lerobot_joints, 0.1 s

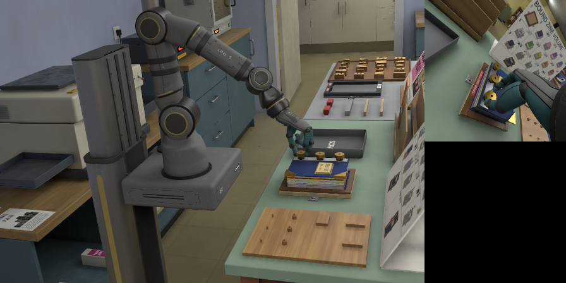R joints -9 -15 -6 142 -37 22 50, 396 -3 75, -1 0 -100, 96 -27 -1, 9, tips 14 25 104, 13 56 105, 5 37 54. Torso joints 504. Base. Camera 635 -1274 588, -34 88 -34, 94 32 -10
{"j1.pos": -9.3, "j2.pos": -14.8, "j3.pos": -5.7, "j4.pos": 142.4, "j5.pos": -37.1, "j6.pos": 21.6, "j7.pos": 49.8, "grip.pos": 11, "thumb_x.pos": 13.9, "thumb_y.pos": 25.5, "thumb_z.pos": 103.7, "index_x.pos": 12.9, "index_y.pos": 56.3, "index_z.pos": 105.2, "middle_x.pos": 5.3, "middle_y.pos": 36.9, "middle_z.pos": 53.8, "t1.pos": 503.9, "forward.pos": 0.0, "left.pos": 0.0, "turn_left.pos": 0.0}

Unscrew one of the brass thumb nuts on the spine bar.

{"j1.pos": -39.4, "j2.pos": -19.7, "j3.pos": -43.5, "j4.pos": 141.5, "j5.pos": -14.3, "j6.pos": 17.5, "j7.pos": -3.5, "grip.pos": 0, "thumb_x.pos": 13.8, "thumb_y.pos": 35.7, "thumb_z.pos": 100.9, "index_x.pos": 14.8, "index_y.pos": 42.8, "index_z.pos": 101.3, "middle_x.pos": 5.3, "middle_y.pos": 37.7, "middle_z.pos": 52.5, "t1.pos": 503.9, "forward.pos": 0.0, "left.pos": 0.1, "turn_left.pos": 0.0}
